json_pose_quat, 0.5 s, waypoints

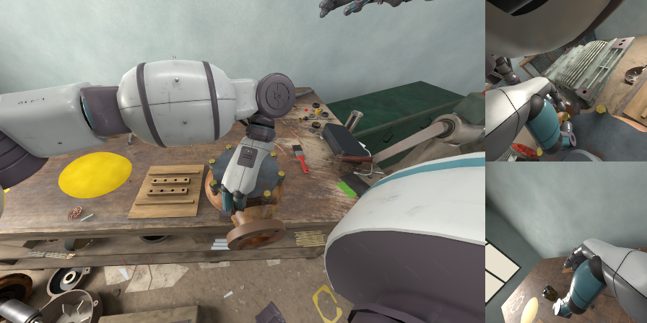R 547 -679 507, 31 87 -38, 94 -34 -2, 84, tips 21 6 153, 30 110 155, 6 110 155. L 372 -170 181, 0 5 -100, 55 -83 -4, 15, tips 26 -34 134, 25 -83 136, 9 -55 84. Base. Head -38 48. Camera 202 -49 557, 52 -42 -74, -62 -78 0
{"right": {"position": [0.547, -0.679, 0.507], "rotation": [0.326, -0.684, -0.472, -0.451], "gripper": 0.084, "thumb": [0.021, 0.006, 0.153], "index": [0.030, 0.110, 0.155], "middle": [0.006, 0.110, 0.155]}, "left": {"position": [0.372, -0.170, 0.181], "rotation": [0.024, -0.957, -0.287, -0.005], "gripper": 0.015, "thumb": [0.026, -0.034, 0.134], "index": [0.025, -0.083, 0.136], "middle": [0.009, -0.055, 0.084]}, "base": [0.000, 0.000, 0.000], "head": [-0.670, 0.837]}

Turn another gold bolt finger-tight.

{"right": {"middle": [0.005, 0.111, 0.155]}, "left": {"position": [0.373, -0.169, 0.187], "thumb": [0.024, -0.034, 0.133], "index": [0.026, -0.083, 0.135], "middle": [0.009, -0.054, 0.093]}}
